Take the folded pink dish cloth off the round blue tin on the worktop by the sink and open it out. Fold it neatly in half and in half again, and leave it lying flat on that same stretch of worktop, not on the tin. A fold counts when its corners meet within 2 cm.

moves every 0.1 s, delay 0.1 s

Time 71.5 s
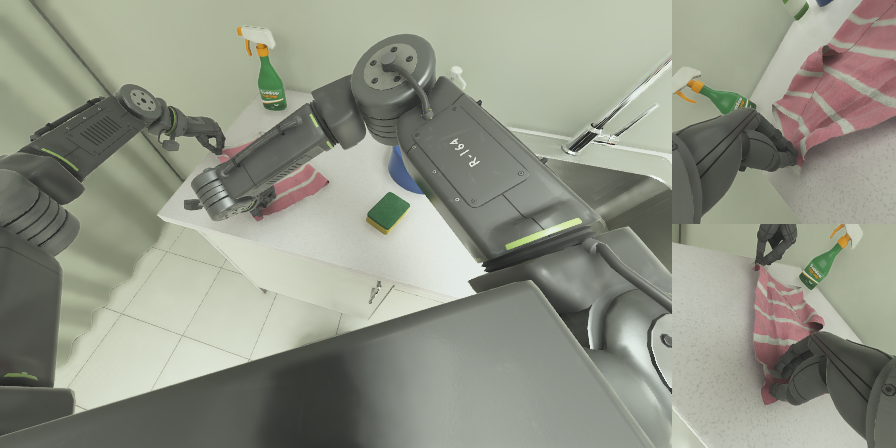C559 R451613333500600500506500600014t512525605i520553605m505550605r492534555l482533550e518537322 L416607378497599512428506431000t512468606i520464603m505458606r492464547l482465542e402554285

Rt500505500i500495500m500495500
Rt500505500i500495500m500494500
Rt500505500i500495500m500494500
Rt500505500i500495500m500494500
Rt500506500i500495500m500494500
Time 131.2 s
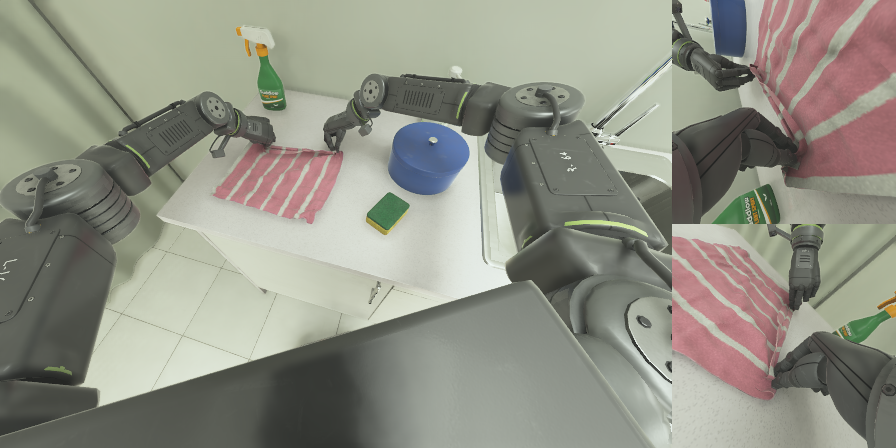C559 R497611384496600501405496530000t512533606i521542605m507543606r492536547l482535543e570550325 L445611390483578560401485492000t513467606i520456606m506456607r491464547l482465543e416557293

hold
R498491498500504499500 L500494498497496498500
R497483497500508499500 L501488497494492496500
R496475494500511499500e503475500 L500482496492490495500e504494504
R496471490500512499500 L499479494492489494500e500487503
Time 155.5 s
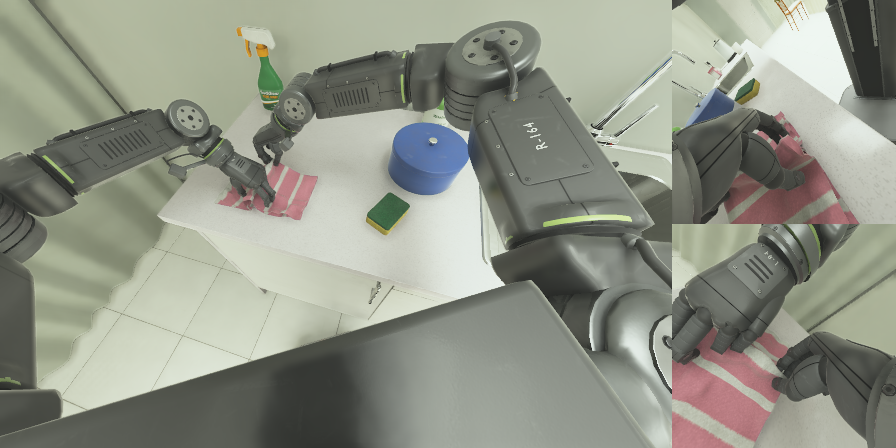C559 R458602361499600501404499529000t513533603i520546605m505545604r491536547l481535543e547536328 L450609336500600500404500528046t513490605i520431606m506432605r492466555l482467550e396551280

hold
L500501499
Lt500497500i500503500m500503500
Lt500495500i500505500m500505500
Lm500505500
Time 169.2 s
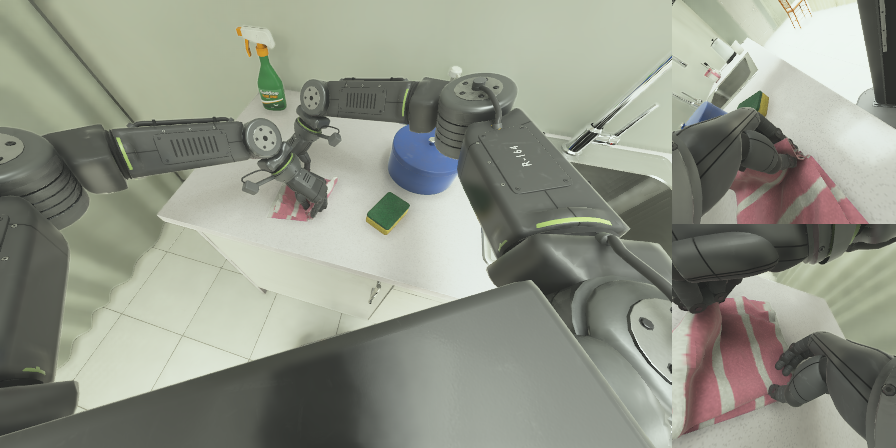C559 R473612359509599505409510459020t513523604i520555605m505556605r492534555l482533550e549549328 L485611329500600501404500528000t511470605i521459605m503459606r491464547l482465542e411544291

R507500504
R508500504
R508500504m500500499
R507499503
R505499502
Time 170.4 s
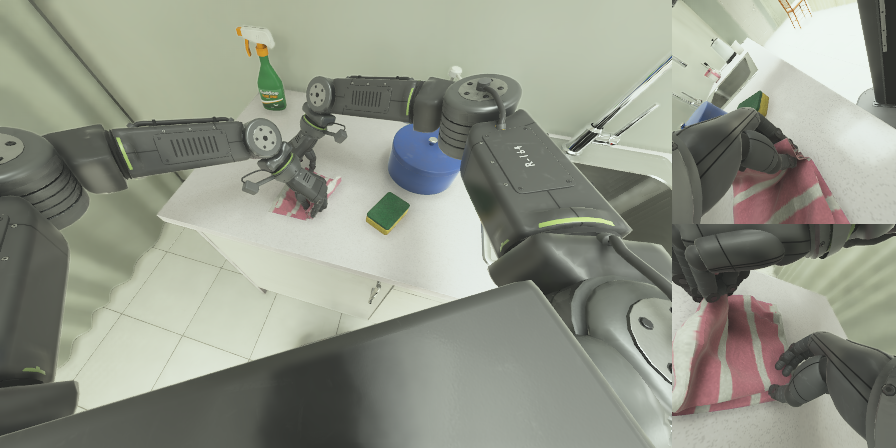C559 R477612362510599505410511459020t513523604i520555605m505555605r492534555l482533550e550549328 L485611329500600501404500528000t511470605i521459605m503459606r491464547l482465542e410544291

R505483500496511502500t500492500i501509500m500509500
R505489499494517502500t500488500i500513500m500512500
R505495500493520503500t500490500
R505497500493521503500
R505498500493522503500e514499499
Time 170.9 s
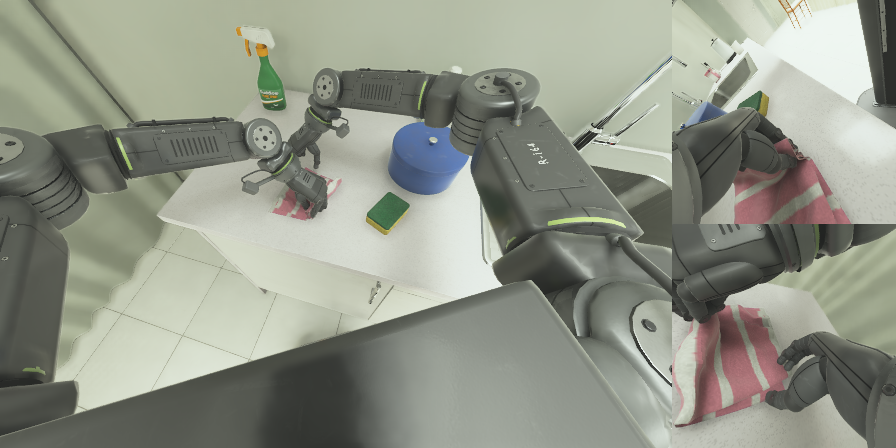C559 R479608362508600497404506474041t512513605i520566605m505566605r492534555l482533550e555547328 L485611329500600501404500528000t511470605i521459605m503459606r491464547l482465542e410544291

R505499499492522503500e514496498
R506499499492522503500
R506499499492521503500
R506499499493521503500
R506500500493522503500
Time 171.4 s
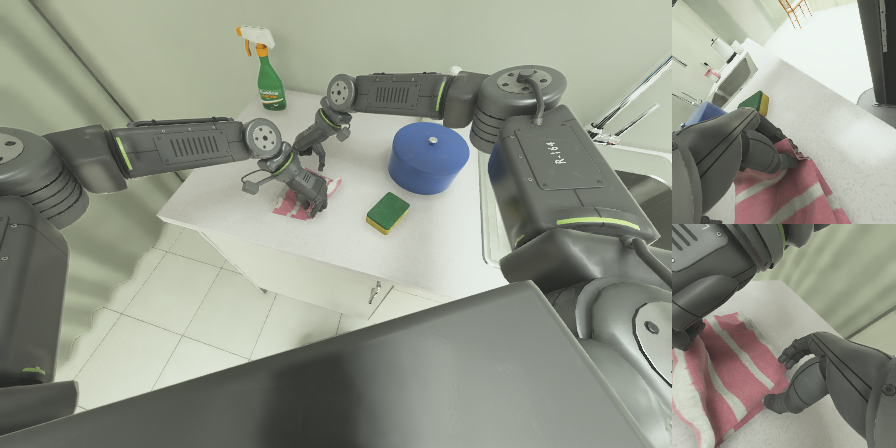C559 R481607362500599484400501506045t512511604i520568605m505568605r492534555l482533550e562546327 L485611329500600501404500528000t511470605i521459605m503459606r491464547l482465542e410544291

R506500500492522503500
R505500499492522503500
R505500499492521503500
R505501499493521503500e509492497
R505504499494517503500
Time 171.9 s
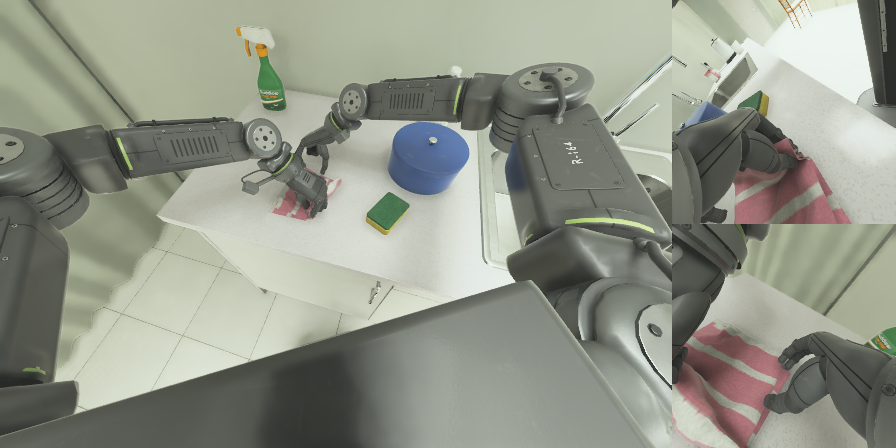C559 R483608362489596474407500538045t512511604i520568605m505568605r492534555l482533550e569545326 L485611329500600501404500528000t511470605i521459605m503459606r491464547l482465542e410544291

R505508498496513502500
R504507498
hold
hold
R500500499500500500500
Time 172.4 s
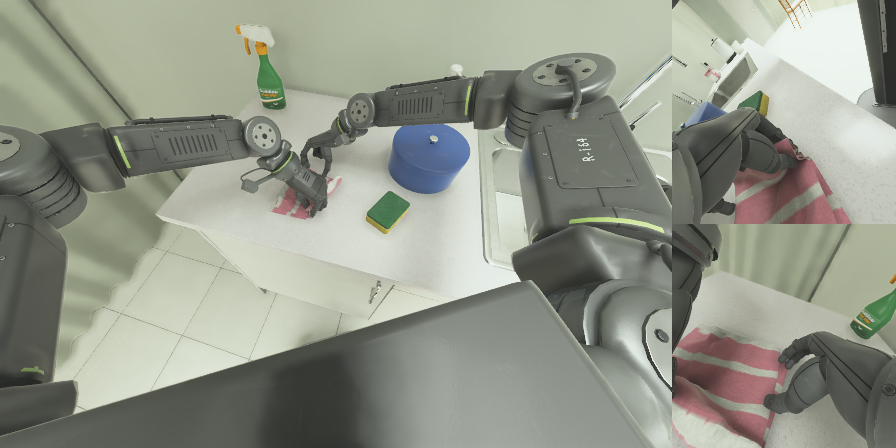C559 R484609361482594471415500553045t512511604i520568605m505568605r492534555l482533550e571542325 L485610329500600501404500528000t511470605i521459605m503459606r491464547l482465542e410544291

hold
hold
R499502498
R499505497
R499507497
R499507498
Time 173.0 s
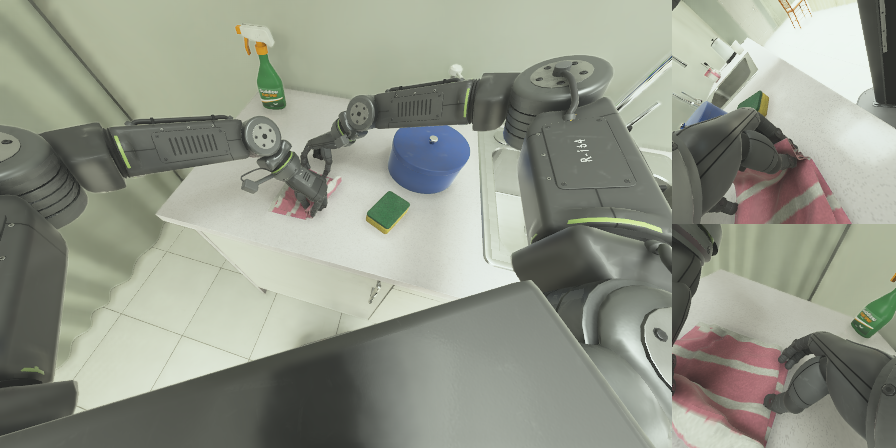C559 R484610361481594471416500553045t512511604i520568605m505568605r492534555l482533550e571543325 L485610329500600501404500528000t511470605i521459605m503459606r491464547l482465542e410544291

hold
R499503499
Rm500501500
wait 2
R501501498
R501501498499500499500t500497500i500502500m499505501
R502501497t500491500i500508500m499512501
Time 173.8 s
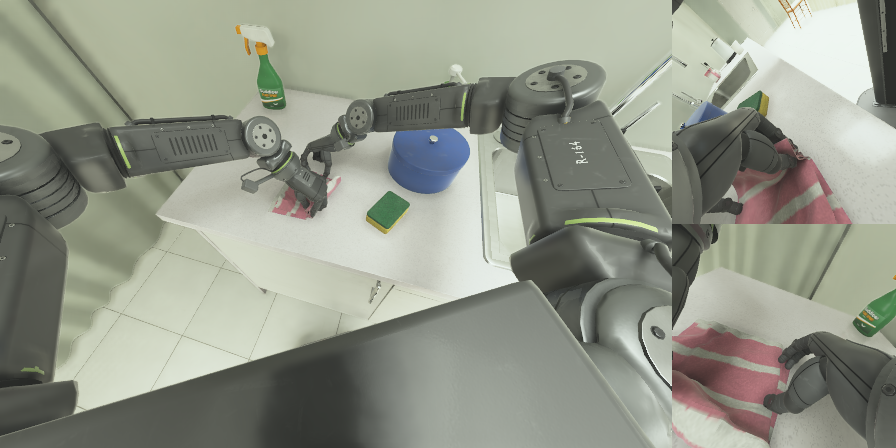C559 R484612361481594471415499553045t513511605i520568605m506567605r492534555l482533550e571544325 L485610329500600501404500528000t511470605i521459605m503459606r491464547l482465542e410544291

R503501497499499499500t500489500m499513501
R504502497500498499500m499513501
R504502497500497499500t500498500m499509500
R504502497
R503502497500498500500t500504500i500498500m499499500
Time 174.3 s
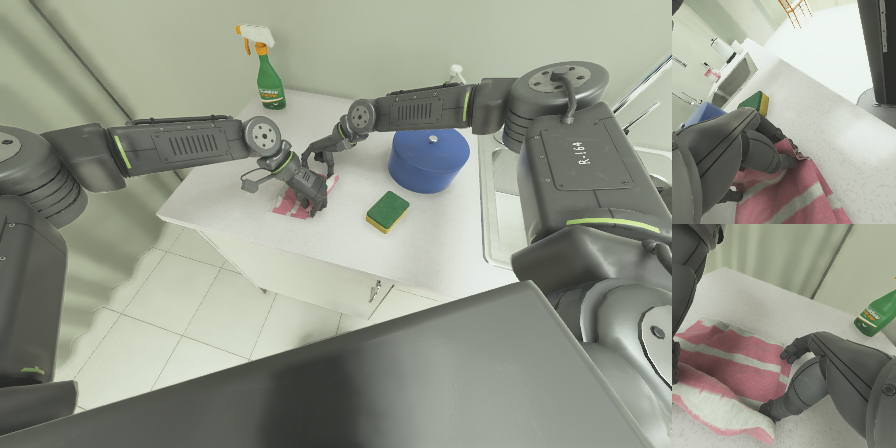C559 R485612361482594471415500552064t513501605i520576605m506579605r492534555l482533550e572544325 L485610329500600501404500528000t511470605i521459605m503459606r491464547l482465542e410544291

R502502498t500509500i500495500m499493500r500500498l501500498
Rt500515500i499492500m499489500
R501501498499499499500t500512500i499493500m500489500r500500497
Ri500495500m500492500l501500498
Ri500495500m500493500r500500498
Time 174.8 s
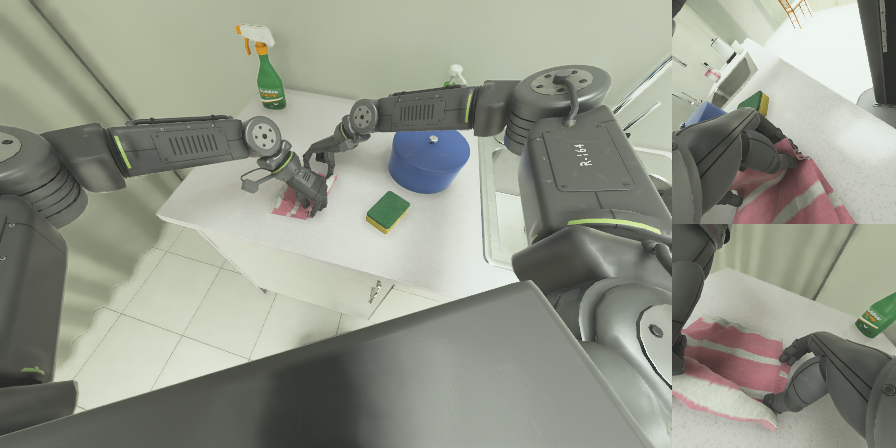C559 R486612361482594471414499550046t513513605i519569605m506573604r492534553l482533548e573545325 L485610329500600501404500528000t511470605i521459605m503459606r491464547l482465542e410544291

Rr500500498l500500498
Rt499500500i500496500m499495501r500500498l500500498
Rr500501499
Rt499501500i500498500m499497501l500501500
Ri500498500m500497501r500500501l500500501
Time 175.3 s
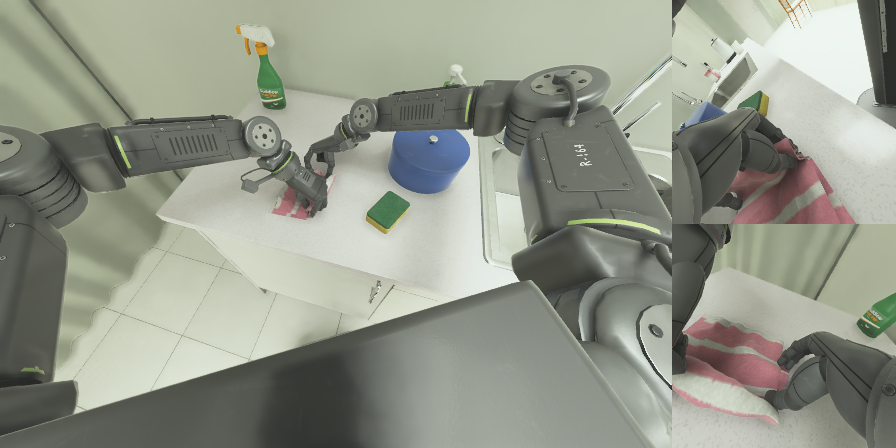C559 R486612360483594470413500550037t513515605i519563605m505565605r492534551l482533546e573545325 L485610329500600501404500528000t511470605i521459605m503459606r491464547l482465542e410544291

R501502499500500500500
R501503499501501502500i500498500r500500502l500499501
R501503498502501503500t500499500i500500501m500500501l500500501
Rt500491501i501510502m499509502r500500502l500500501
R502503498501499501500t499479500i501522501m499520501l500500501
Rt499474498i500523499m499525500r500500502l501499502
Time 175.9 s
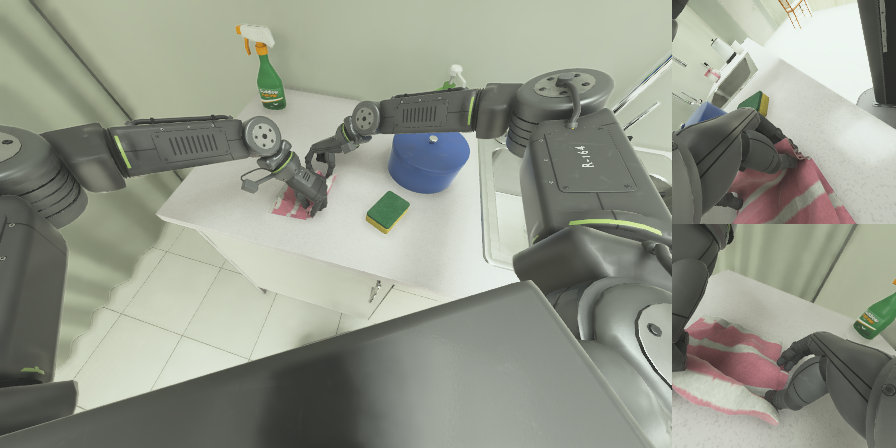C559 R486612361480594472414497550041t514513605i520567607m506566606r492534553l482533547e574546324 L485610329500600501404500528000t511470605i521459605m503459606r491464547l482465542e410544291

R502504498t498477496i500517497m499523498
R501503498500499500500t498483495i500509498m499518498
R501503499t498488496m499516498r500500501l500500501
R501502499500499500500t498491496m499512498
R501501499500499500500
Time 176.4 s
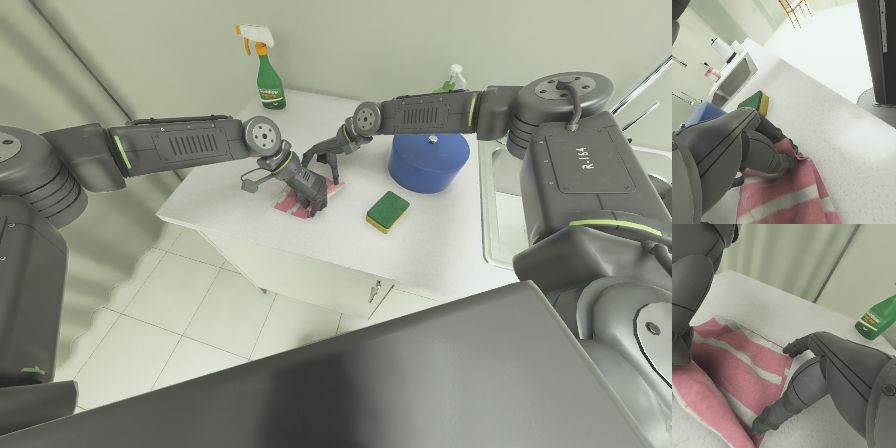C559 R487612360480594472413496549081t514485602i520588604m506593605r492534555l482532550e575546324 L485610329500600501404500528000t511470605i521459605m503459606r491464547l482465542e410544291

R502501498t498499499m499504499
R502500498500499500500t498502500m499501500
Rt498503501m499499500
R501498499500499500500t498504502m499497501
R500493499t499504502m499495501
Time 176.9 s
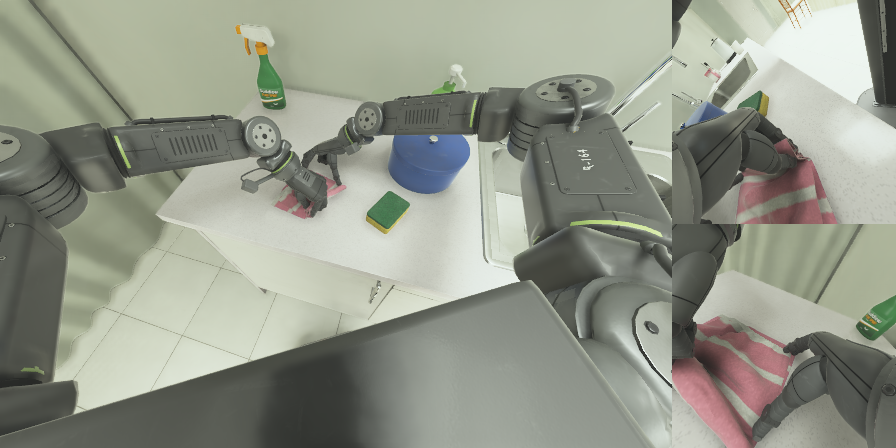C559 R488613360481594472412496548081t513484601i520589604m505597604r492534555l482532550e575547324 L485610329500600501404500528000t511470605i521459605m503459606r491464547l482465542e410544291

R500486499t499505502m499495501
R499479499m500495501e501489500
R500478498t501502501m501497501e500488500
R500484498e500491500
R500493498
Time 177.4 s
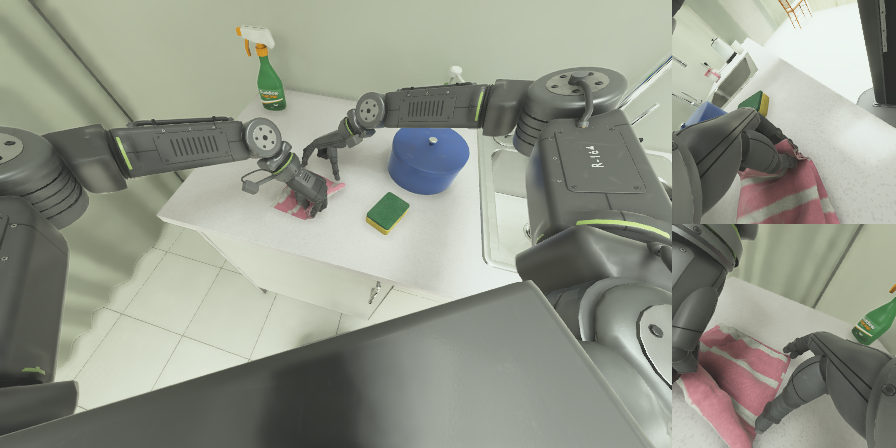C559 R488607360481594472412496547081t512489603i520589604m505590605r492534555l482532550e576545323 L485611329500600501404500528000t511470605i521459605m503459606r491464547l482465542e410544291

hold
hold
hold
R498504496500497500500 Lt503479491m501510494l500500501
R497508493500495500500 L500499498t502489496i498500500m502502497r500500501l501501503
R496512491500494499500 L504499497t501502498i500488501m501489499r500502505l501503504
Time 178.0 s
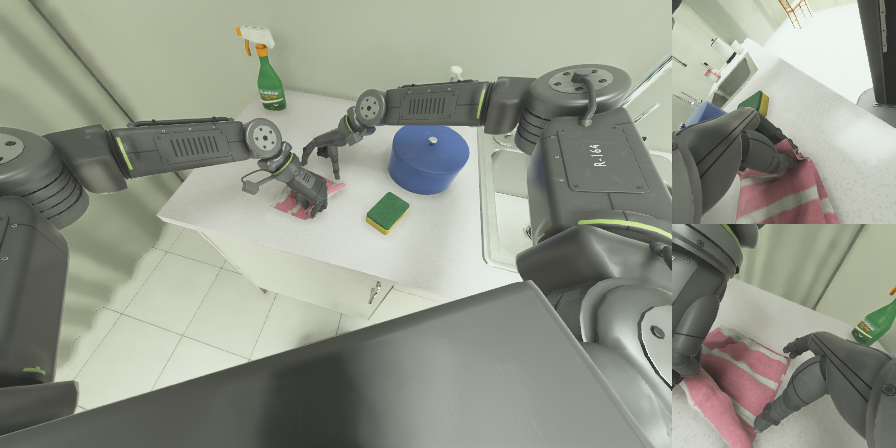C559 R488607359481594471411496546081t513489603i520589604m505590605r492534555l482532550e576544323 L485611329500600501404500528000t512470605i521459605m504459606r491464547l481465543e410544291

R496513491500494499500 L507499495t501509499i500484501m501484500l501502506
R498512493 L510499494t500512500i500485500m500484500l500501503
R499509496 L511499493t500510501i499490499m500491500
L511499494t500504500i499496499r500500502l500500502
L511499493i499500499
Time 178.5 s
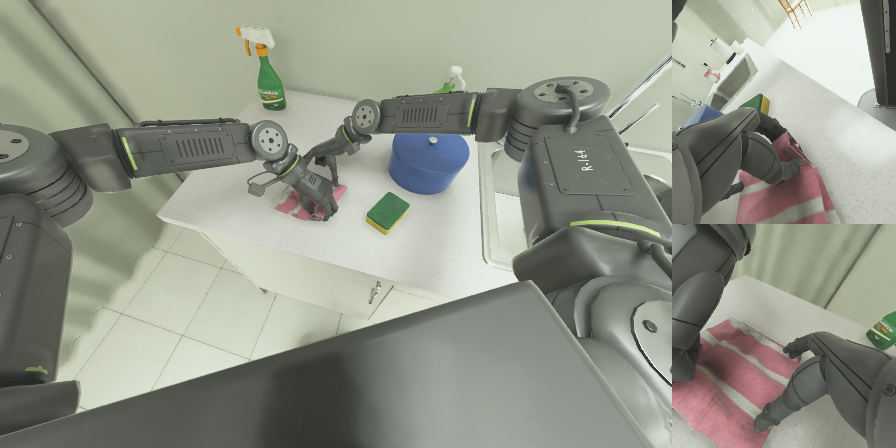C559 R487612357484594470408497540081t513489603i520589604m505590605r492534555l482532550e575548324 L488611327500600501404500528025t512479605i520442606m505442605r491466552l482467548e411544292

L510498493t500499500m500501500
L511498493r500500502
L511498494
Rm500499500 L510497494
L506486496
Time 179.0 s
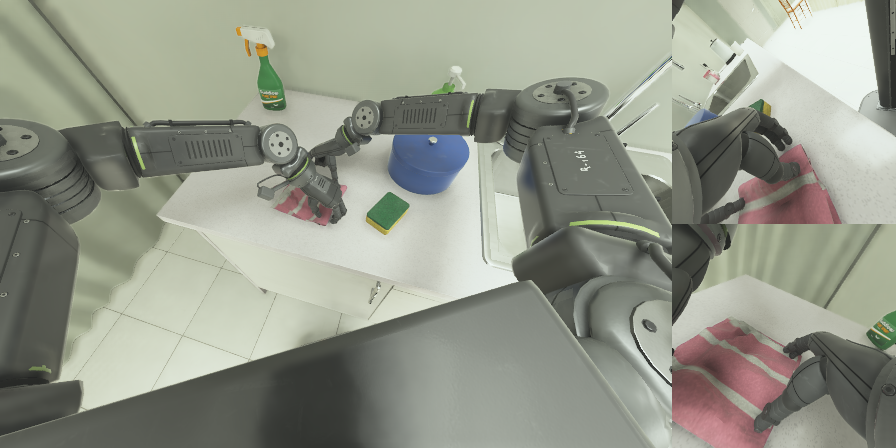C559 R487612357484594470408497540081t513489603i520589604m505590605r492534555l482532550e575548324 L493610325500600501404500528024t512479605i520442605m505442605r491466555l482467550e414544293

L500475499e498485498
L491474504500495498500
L482481509500489496500
L475491514500483494500
L471496517500481493500
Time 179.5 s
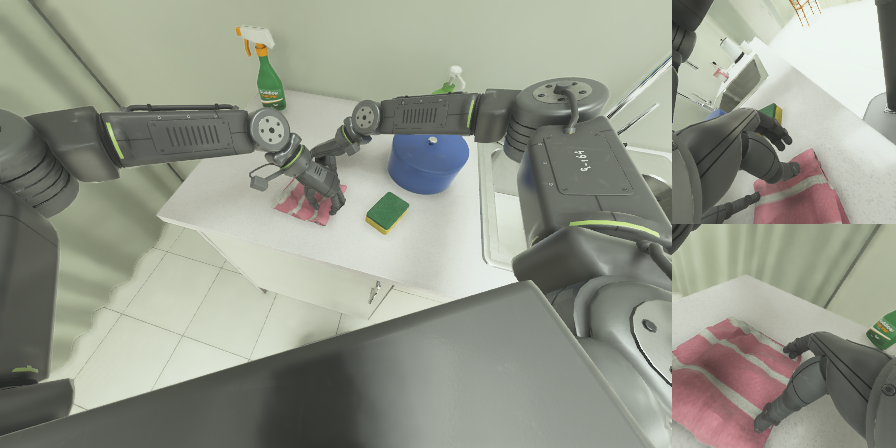C559 R487612357484594470408497540081t513489603i520589604m506590605r492534555l482532550e574548324 L491602326502600501402502521024t512479605i520442605m505442605r491466555l482467550e411539291

L469500518500480493500
Rm499500500 L468501519500480493500e475507484
L469502518500480493500e477506484
L469501518500480493500e479505484
L470502517500480493500e480505483
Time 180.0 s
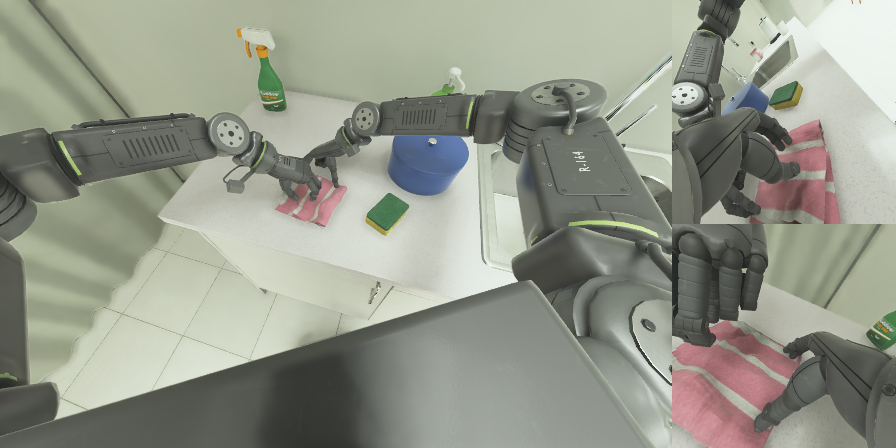C559 R487613357484594470409497540081t513489603i520589604m505590605r492534555l482532550e575549324 L478603335513599503401513491024t512479605i520442605m505442605r491466555l482467550e400542284

Re498501501 L472502516500480493500e483508486
L478505513500484495500e488509490
L484508510501489497500e493510494
L491509505e497509497
Rm501500500 Le500506500
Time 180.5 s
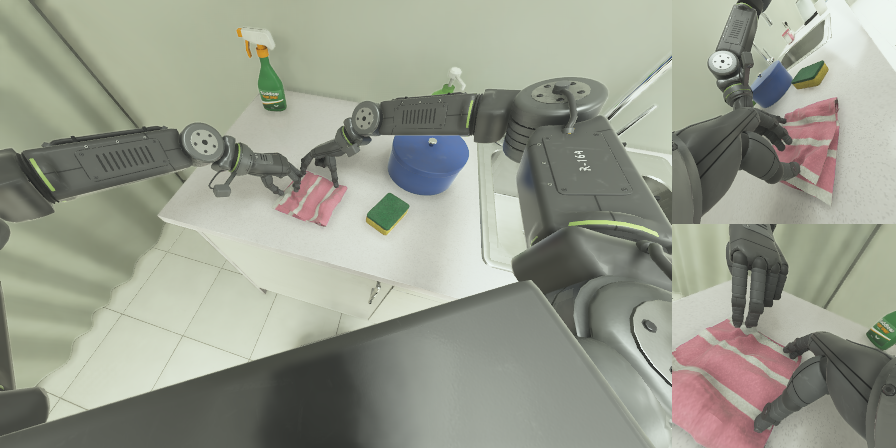C559 R487613357484594470408497540081t513489603i520589604m505590605r492534555l482532550e575548324 L468605341519598506407520468024t512479605i520442605m505442605r491466555l482467550e393544278

L499501499500500500500
hold
hold
R500501498 L506504497
R500502498 L511509496
L511513495
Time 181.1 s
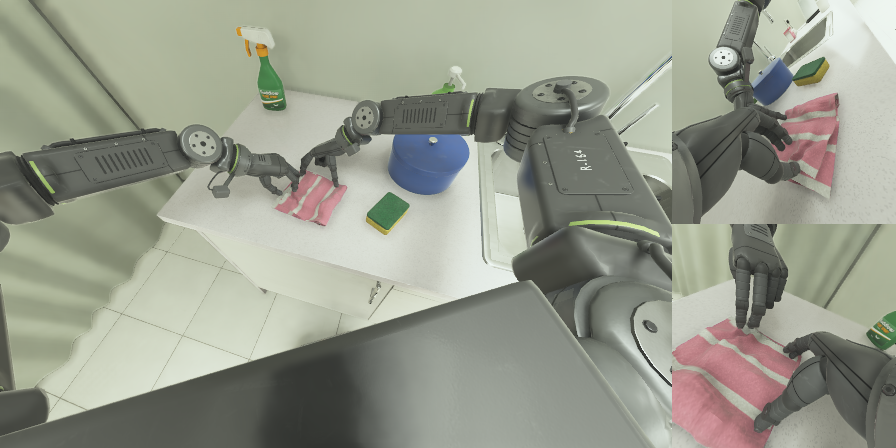C559 R487612357484594470409497540081t513489603i520589604m506590605r492534555l482532550e575548324 L468606341519598507408521468024t512479605i520442605m505442605r491466555l482467550e393545278

L506512497
R500501499 L501509498
Rm499499500 L500507499
L500505499
Rm499499501 L500504499
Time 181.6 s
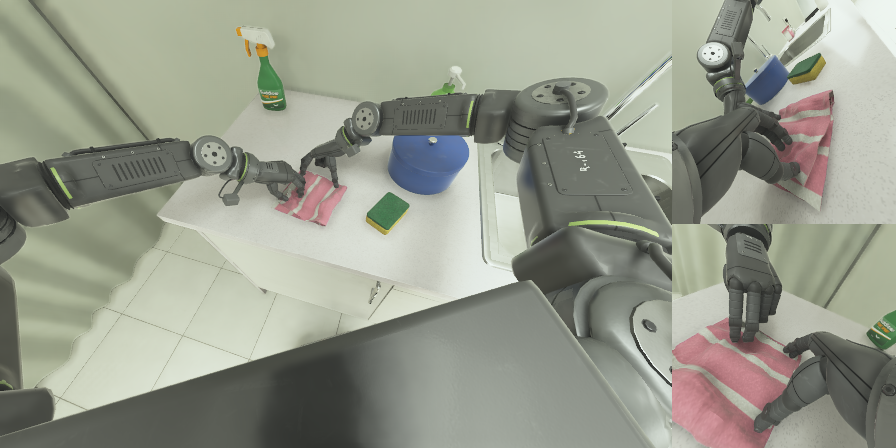C559 R487613357483594470409497540081t513489603i520589604m506590605r492534555l482532550e575548324 L471611341519598507408521468024t512479605i520442605m505442605r491466555l482467550e394548279

Rm499499501
hold
Rm498499501
hold
Lt500501500
hold
R500502499499499500500 L500500499500499499500
R500502499500499501500m499498500 Le500498500
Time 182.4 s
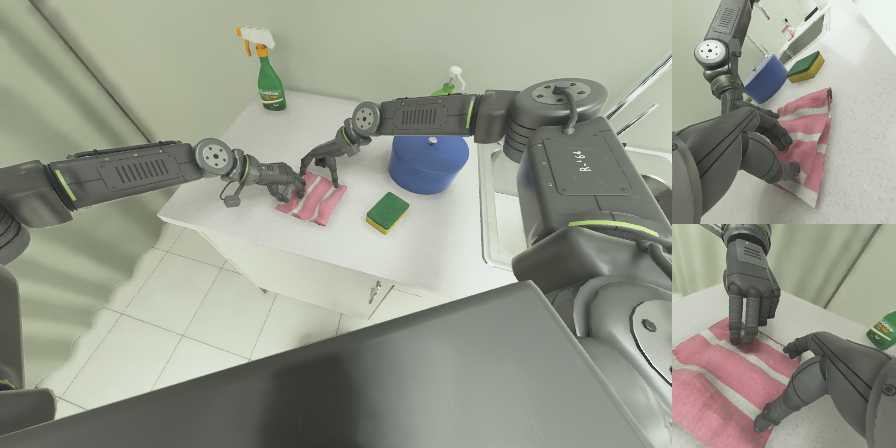C559 R487613357483594470408496540081t513489603i520589604m505590605r492534555l482532550e575548324 L471612341519598507407520468024t512479605i520442605m505442605r491466555l482467550e394549280

L497501497
R500502499 L494501496
L492500494
L490500494t501502500
L490500493
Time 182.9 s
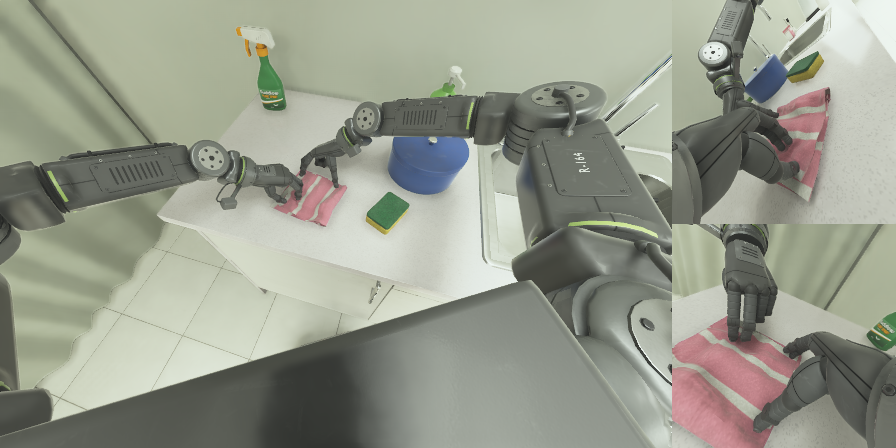C559 R487613357482594470408495539081t513489603i520589604m506590605r492534555l482532550e575549324 L469612340520598507408521467022t512478604i520442605m505442605r491466555l482467550e393548279

Rt499501500 L491500494t501503500
L494500495
Rm498499501 Lt500504501
hold
hold
Lt500504501
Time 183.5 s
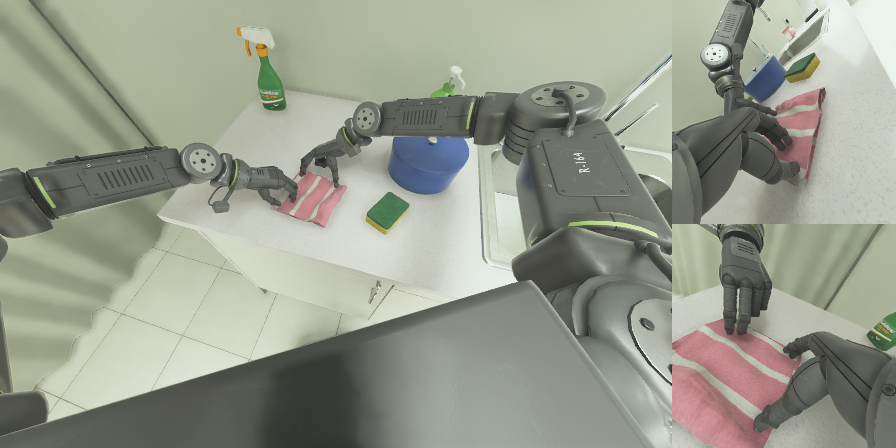C559 R487613357482594470408495539081t513489603i520589604m505590605r492534555l482532550e575549324 L466612338520598507408521467023t513478604i520442605m505442605r491466555l482467550e390548276

Rt499501500
hold
Lt501505501
Rm498498500
Rt499501500
L500498499500500501500
L500488499
R500499499t499502500 L498477499t500508500i500497500m500497500
R501487499t499503500 L487466500500501501500t500511499i500492500m500491500
R502471498 L475463500t499511499i500486500m500486500e489484487
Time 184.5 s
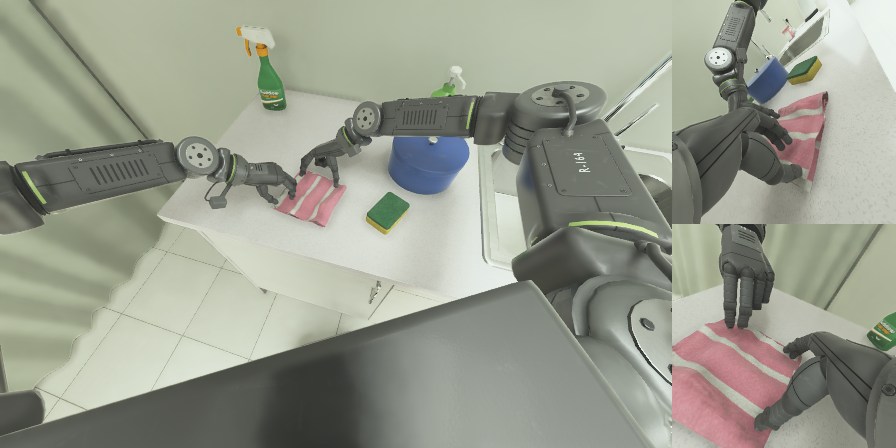C559 R487613357482594470408495539081t513491603i520589604m505589605r492534555l482532550e575549324 L466607338519598507408520467030t513484605i520441605m505441605r491466555l482467550e390546276

R511455494502500498500t500500501 L461465501499502503500t500513500i500483500m500483500e487486484
R521448488504501497500m501501500 L454471500499503503500t500515500i500482500m500482500e487489483
R535448483506501495500t501498500 L451475500499503504500t500517499i500483500m500482500
R543452479508501494500m502501500 L454479500499503503500t500513498i500488499m500487499
R547456478508500493500t500499500m501501500e541473470 L462482501499502503500i500493499
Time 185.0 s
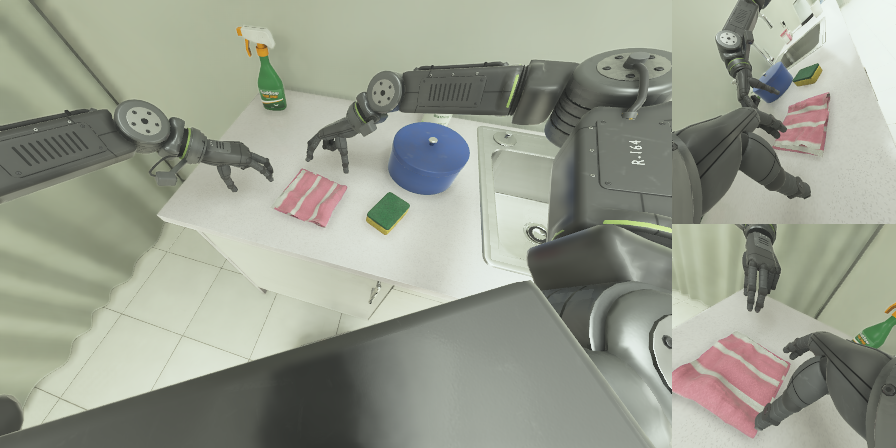C559 R495595354486596475408497540081t513491604i520589604m504589605r492534555l482532550e583538320 L448594338516599505406516470078t513506604i520415605m505415606r491466555l482467550e385540268

R546461479508500493500t500499500e539478468 L471487501
R539467482507500494500 L482492501500501502500t500501500m500499500
R530474486505500495500
R518484491503500497500
hold
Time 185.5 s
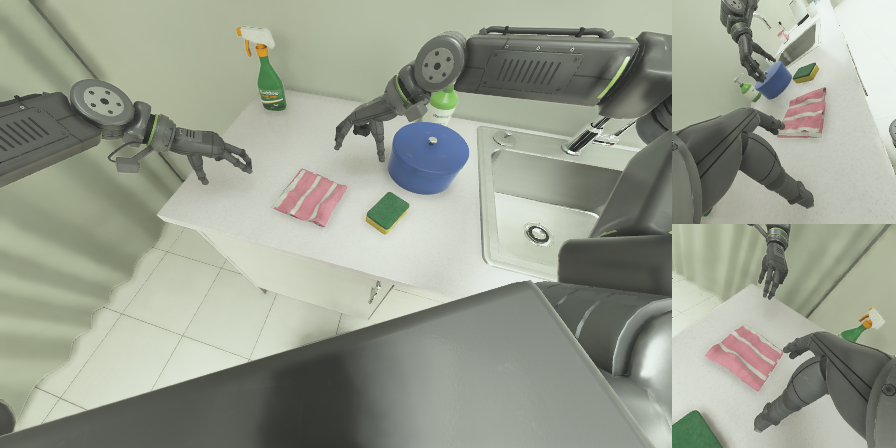C559 R512580347494599486409500541081t513490603i520589604m505590605r492534555l482532550e599530307 L438590339513599504405514472080t512511603i520411604m505411605r491466555l482467550e382539265

hold
hold
hold
hold
L500499498
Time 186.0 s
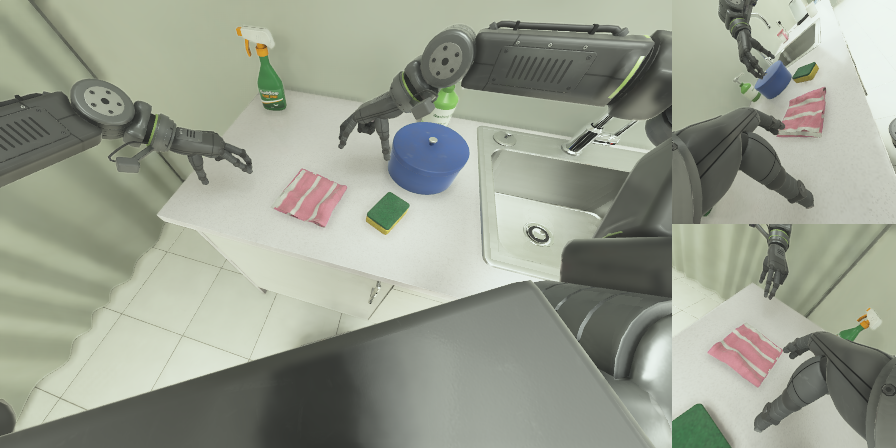C559 R513579347494599487409500541081t513490603i520589604m505590605r492534555l482532550e601530306 L438590339513599504405514472080t512511603i520411604m505411605r491466555l482467550e382539265

hold
hold
hold
hold
hold
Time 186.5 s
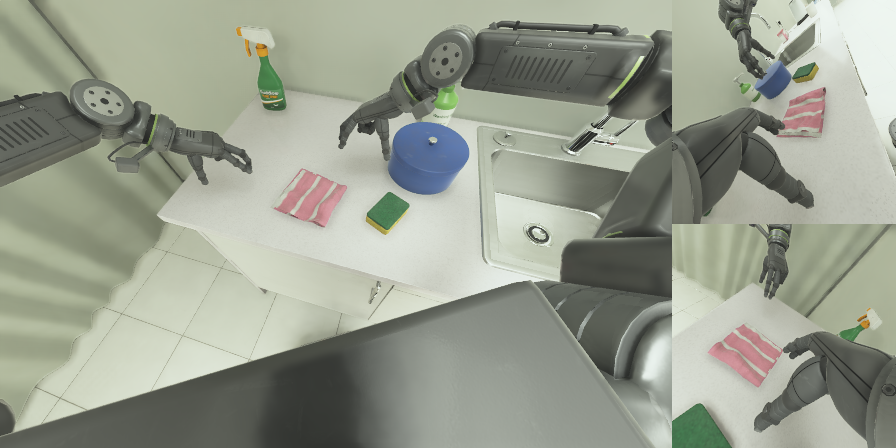C559 R513579347494599487409500541081t513490603i520589604m505590605r492534555l482532550e601530306 L438590339513599504405514472080t512511603i520411604m505411605r491466555l482467550e382539265

done
